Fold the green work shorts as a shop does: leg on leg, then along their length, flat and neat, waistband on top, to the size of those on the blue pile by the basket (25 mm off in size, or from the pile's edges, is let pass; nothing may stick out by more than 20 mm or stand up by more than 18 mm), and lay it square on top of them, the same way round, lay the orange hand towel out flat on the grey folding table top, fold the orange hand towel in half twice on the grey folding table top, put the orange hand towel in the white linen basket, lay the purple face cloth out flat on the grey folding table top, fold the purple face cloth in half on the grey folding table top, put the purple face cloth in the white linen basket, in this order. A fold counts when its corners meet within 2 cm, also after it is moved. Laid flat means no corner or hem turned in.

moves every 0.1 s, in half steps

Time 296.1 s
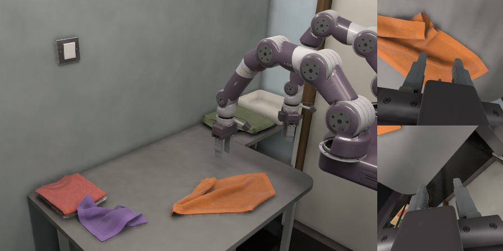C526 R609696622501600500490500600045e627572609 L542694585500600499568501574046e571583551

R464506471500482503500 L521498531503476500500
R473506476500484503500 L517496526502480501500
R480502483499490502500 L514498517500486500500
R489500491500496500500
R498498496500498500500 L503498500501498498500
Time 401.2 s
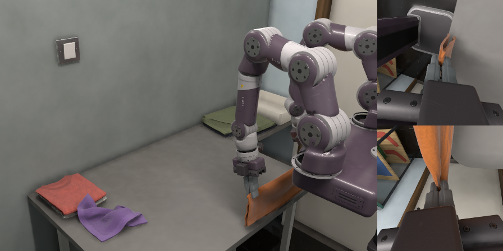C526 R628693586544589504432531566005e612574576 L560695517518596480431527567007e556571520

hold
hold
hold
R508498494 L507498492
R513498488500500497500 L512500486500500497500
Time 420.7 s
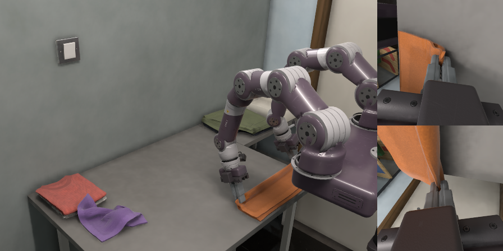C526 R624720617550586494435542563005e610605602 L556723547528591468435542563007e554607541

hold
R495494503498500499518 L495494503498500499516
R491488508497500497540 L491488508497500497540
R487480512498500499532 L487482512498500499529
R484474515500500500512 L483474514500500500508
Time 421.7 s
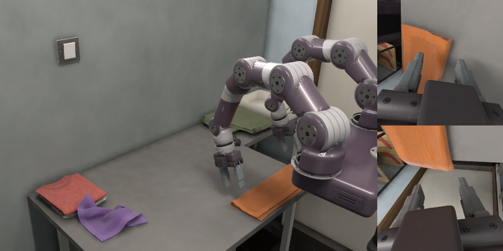C526 R618706623541591493433535565060e612593602 L550709552527593473433538564055e553597539

R495454503504506517500 L492452506510500506500
R497454503507508517500 L490452505510500506500
R497456503505510515503 L489454504509500508500
R499458502507514514500 L489456501509500508500
R500458503507518514500 L487456500509500508500
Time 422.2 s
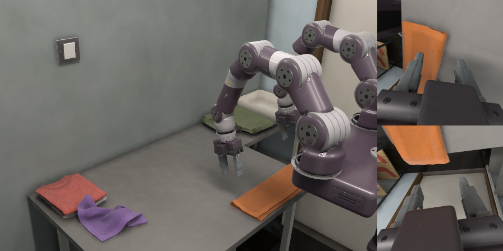C526 R617695624527596496435522573063e619579599 L547697554520596482431527567055e555583534

R500456503505520515500 L486454498511500509500
R500458503505522515504 L485454495509500511500
R502458501507526514500 L484454494509500511500
R502458501507530514500 L482454493509500511500
R503458503507532514500 L479454490509500511500
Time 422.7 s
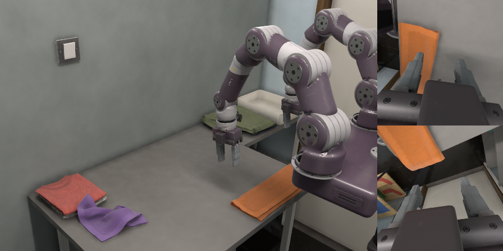C526 R618683625512599497452509587067e627568595 L542685553510599491429513569055e558571527

R503460503507534514500 L481456489511500512500
R504464501505532512500 L482460487511500512500
R504468501505530512503 L484464488509500511500
R503474503505524510500 L487470491506500508500
R502480501503518505500 L491478492505500504500
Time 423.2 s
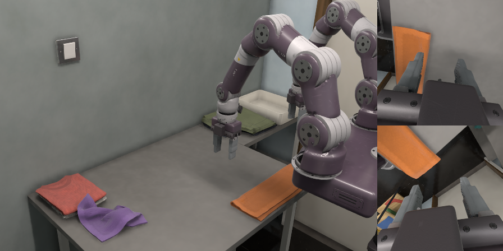C526 R619675626501600500476500597067e634560591 L538675551501600500428501570055e561561518

R501490498500510503500 L495488496503500503500
hold
hold
R501498498
hold
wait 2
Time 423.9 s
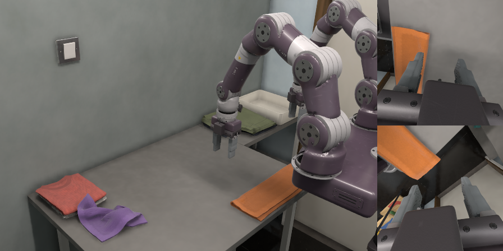C526 R619675626500600500479500598070e635560591 L538674551500600500428500570055e562560517

hold
R500498497
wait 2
R500498497 B499500500
B493503500
B481509499
B468516498
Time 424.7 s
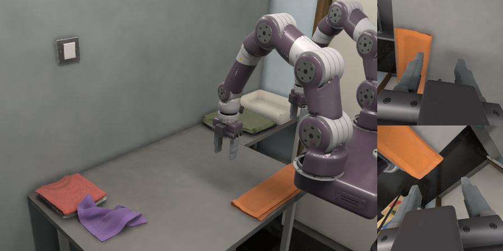C526 R620675622500600499479501598070e636559587 L539675547500600500428501570055e563560514

L505496485 B458522497
B450525497
B447526497
B448526497
B453524496
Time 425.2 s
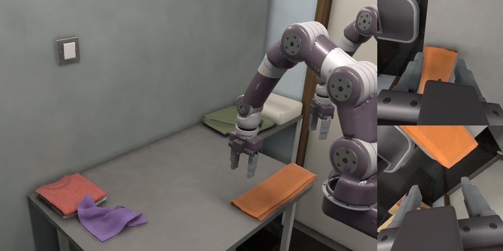C526 R633674592500600500480500598070e647559560 L551674518500600500429500571055e573560487

B461519497
B472514498
B486507499
hold
hold
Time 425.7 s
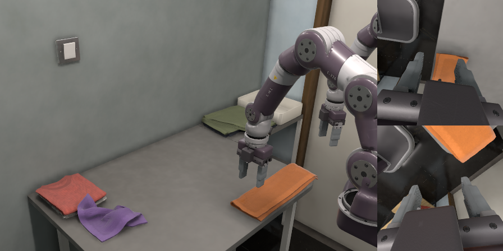C526 R637674582500600500481500598070e652560547 L555674508500600501430500571055e578560475

hold
hold
hold
hold
hold
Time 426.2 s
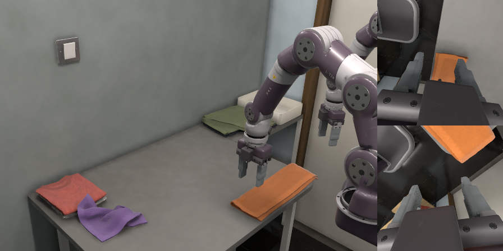C526 R637674582500600500481500598070e652559547 L555674508500600500430500571055e578560475

hold
hold
hold
R501502496 L501502496
R501514496e500516500 L501514496e500518500
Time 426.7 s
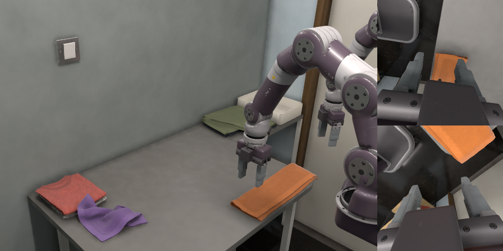C526 R637675582500600500481500598070e652560547 L554675508500600500430500571055e578560475

R501530498e500534500 L501530498e500534500
R501544498e499546502 L500544500e499546502
R500552500e498550506 L500554500e495550506
R500548497e497548503 L500548497e497546503
R500542497e499544502 L501542496e500544500
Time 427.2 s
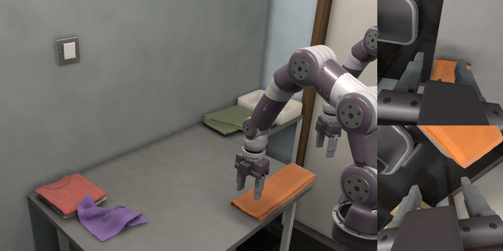C526 R637688583500600500481500598070e652571548 L554688509500600500430500571055e577572476

R501540496e500542500 L501540496e500542500
R503538497e500542500 L501538498e500542500
R501538498e500542500 L501540498e500542500
R501536498e500540500 L501538498e500540500
R498528499e501534496 L500528497e503534497
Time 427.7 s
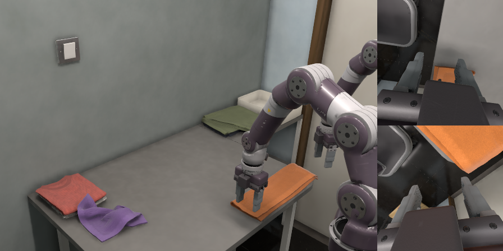C526 R637699582500600500481500598070e652582548 L554699508500600500430500571055e577583476

Re502520494 Le504520495
hold
L501498498
R501500498
hold
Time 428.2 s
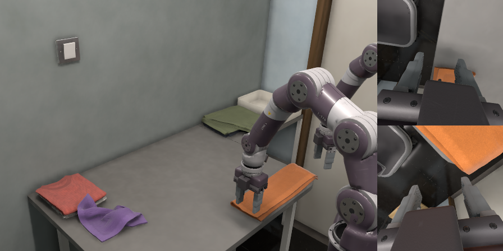C526 R637699583500600500481500598070e652585547 L554700508500600500430500571055e578585475

hold
R503500497503504500500 L500498497
R503500497504510501500 L497498495500502500500
R501500498507516504500 L494498495
R503502500510520504503 L491496495500504500500
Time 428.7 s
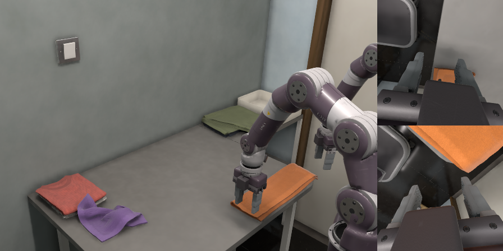C526 R637700583499600504490496599070e653584546 L553699508500600500430500572055e577585475

R504504498512524505500 L491496495500504500500
R504502498513528506505 L490496494500504500500
R504502498512530508500 L490496494500506500500
R503502500512528508500 L490494494500506500500
R506504500511528509500 L490496494499506502500
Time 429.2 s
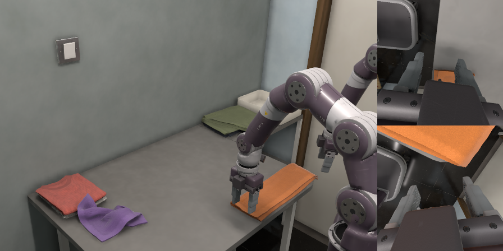C526 R638701583495599515516486598075e654583544 L551698507501600500434500575055e576585474

R506504500511528509500 L490496494500506503500
R506504500512528510500 L490496494502506501500
R504502498511528512500 L488494492500506500500
R504502498510528513500 L488494492500506500500
R504504501510526513500e512510484 L490496494500506500500e496500499
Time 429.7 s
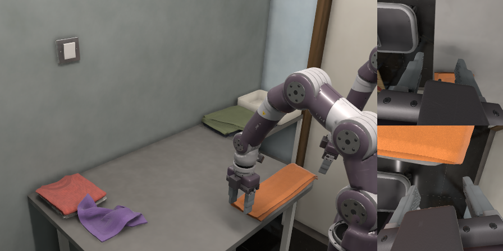C526 R639703583489596526543480588075e656584541 L548697505500600500439500579055e575585473

R506504500510526513500 L490496494500508500500
R504502498510526513500 L491496492500508500500
R504502498508526515500 L490494494500506500500
R506504500507526517500 L490496494500506500500
R506504500508526518500 L490496494500506500500
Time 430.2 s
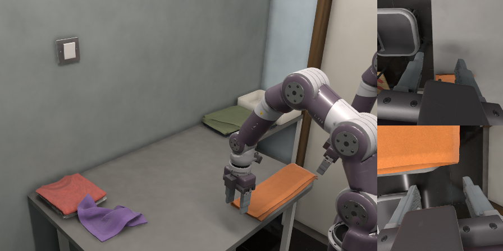C526 R640704584484591537565482574075e658586539 L545697504500600500444500583055e573585472

R503502500507526519500 L490496494500506500500
R504502498507524519500 L490496494500506500500
R504504498506524521500 L490496494500506500500
R504504498504524520500 L490496494500506500500
R504502501504524520500 L490496494500506500500
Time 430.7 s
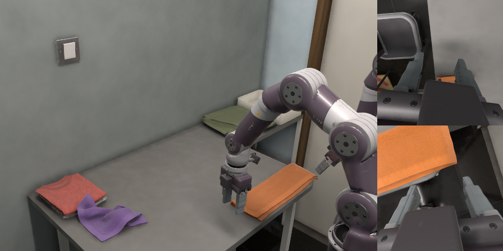C526 R641705584477586546583492556075e659588541 L542696503501600500449500586055e572585471

R504502501506524521500 L490496494499506502500
R504502498504524522500 L491494495500506503500
R504502498502524523500 L491494495502506501500
R504502498502522523500 L491496495500506500500
R504502498503522524500 L490496494500506500500
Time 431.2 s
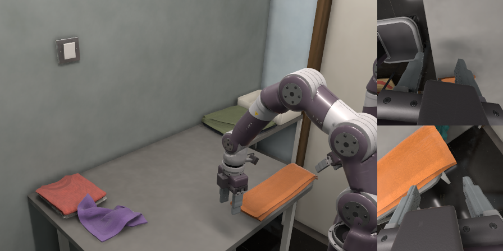C526 R642706584471579554593510536075e661592543 L539695502500600500454500589055e571584470

R504504498503520524500 L490496494500506500500
R504506501503518524500 L490496494500506500500
R505508504505514525500 L488496492500508500500
R506510505505514528500 L487494491500508500500
R506514508505512531500 L487494491500508500500
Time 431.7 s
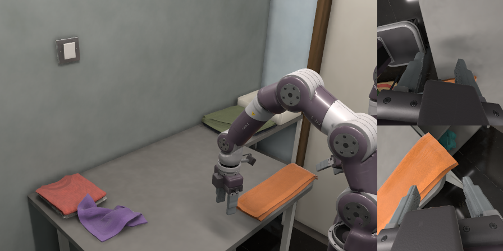C526 R643709585461569561592532522075e665599548 L535694500500600500460500592055e569585469

R506516508505510531500 L487494491500510500500
R506516508502510531500 L485494493500510500500
R506514505501508530500 L485494493500508500500
R506514505501508530500 L485494493500508500500
R506514505501508533500 L487494491499508502500
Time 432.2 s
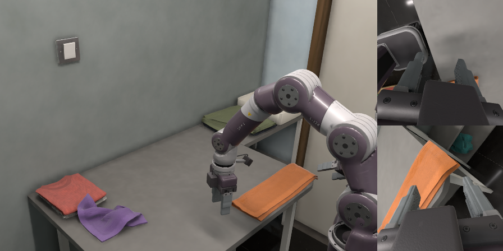C526 R644714588449555565581557516075e674612555 L531693499500600500468500595055e568585467

R505512507501508533500 L488494492499508502500
R506512508499508531500 L488494492500508500500
R505512507499508531500 L485496493500508500500
R506512505499508531500 L485496493500508500500
R506514505499506531500 L488494492500508500500
